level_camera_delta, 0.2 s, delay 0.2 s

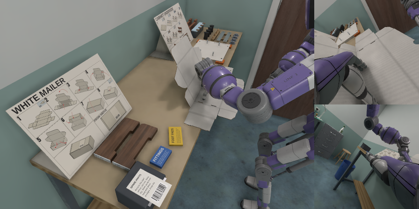R 534 717 858, -42 85 -33, -67 -53 -52, 29, tips 55 104 74, 27 144 97, 4 153 102, -18 145 97. L 252 634 878, 0 100 0, -33 0 -94, 94, tips 15 8 124, 21 -101 126, 4 -101 126, -13 -102 122. Base. Camera 1455, 0 63 77, 100 1 0

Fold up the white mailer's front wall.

R478521512499496501499t500500500i500500500m500500500r500499500 L502510500499499500499t500500500i500500500m500500500r500500500 B500500500
